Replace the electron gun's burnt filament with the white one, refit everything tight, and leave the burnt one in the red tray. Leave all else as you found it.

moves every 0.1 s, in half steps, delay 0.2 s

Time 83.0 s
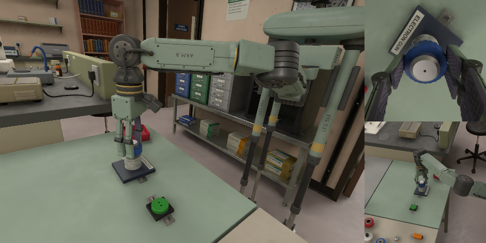C521 R468562355499600500472500404052e558503361

R500500500
hold
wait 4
R500500500500548500500
R500500500500598500500
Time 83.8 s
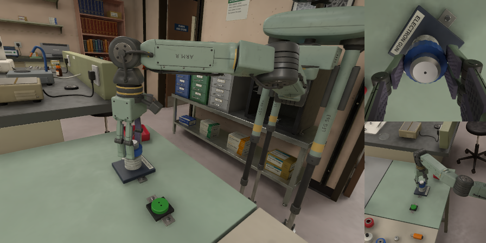C521 R468562355500600500472500404052e558503361

R500500500500620500500
R500500500500618500500
R500500500500620500500
R500500500500622500500
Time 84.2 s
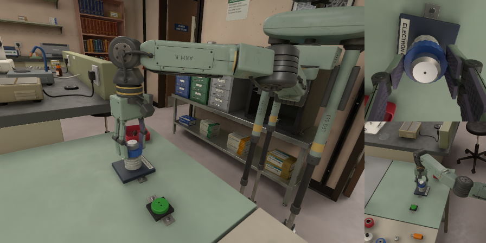C521 R468562355500600501418500443052e558505361

R500500500500620500500
R500500500500622500500
R500500500500622500500
R500500500500620500500
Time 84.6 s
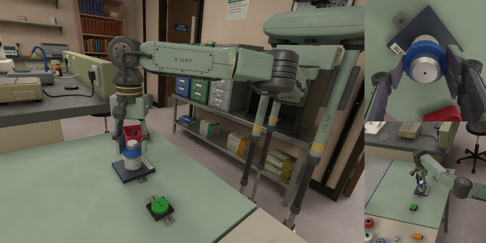C521 R468562355500600500404500528052e558508360

R500500500500620500500
R500500500500622500500
R500500500500622500500
R500500500500620500500
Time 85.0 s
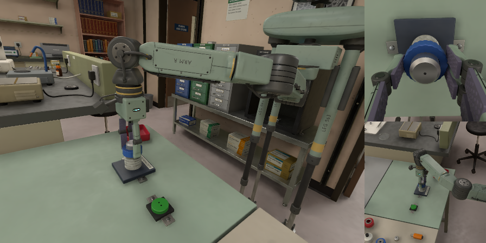C521 R468562355501600500462500592052e557510360

R500500500500620500500
R500500500500622500500
R500500500500622500500
R500500500500620500500
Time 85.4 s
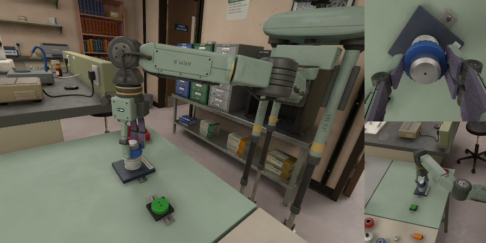C521 R468562355500600500547500588052e557511359

R500500500500622500500
R500500500500620500500
R500500500500620500500
R500500500500620500500
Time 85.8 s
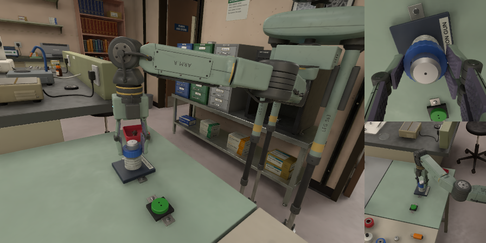C521 R468562355500600499598500518052e558512359

R500500500500620500500
R500500500500620500500
R500500500500622500500
R500500500500612500500
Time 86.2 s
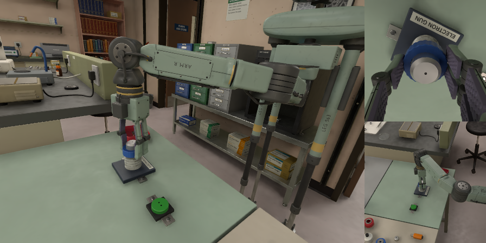C521 R468562355499600500576500435052e558514359

R500500500500572500500
R500500500500528500500
hold
hold
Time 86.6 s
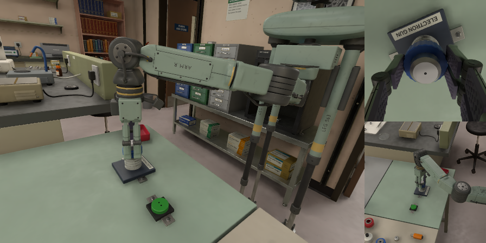C521 R468562355499600500522500402052e558514358

R500500500500500500512
R500500500500498500500
hold
R500500500500492500500
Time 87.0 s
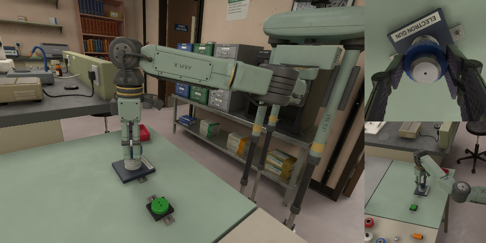C521 R468562355499600500521500402053e558514358

R500500500500450500500
R500500500500406500500
R500500500500386500500
R500500500500382500500
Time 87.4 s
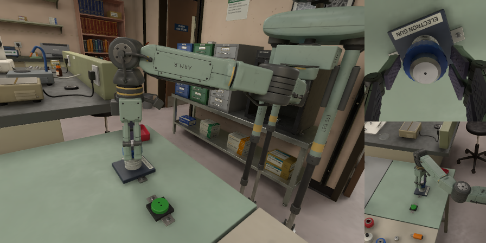C521 R468562355499600500536500407064e558514358

R500500500500380500500
R500500500500380500500
R500500500500380500500
R500500500500380500500
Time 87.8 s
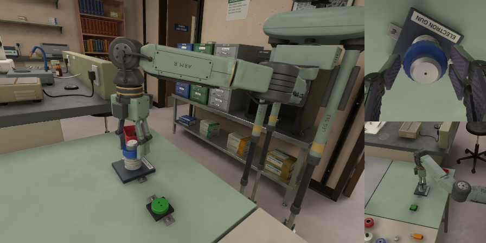C521 R468562355500600499597500478064e558512359

R500500500500380500500
R500500500500380500500
R500500500500380500500
R500498500500378500500
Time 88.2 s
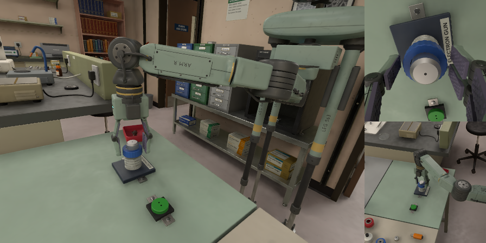C521 R468562355500600499580500561064e557511359

R500498500500382500500
R500500500500382500500
R500502500500380500500
R500500500498378501500
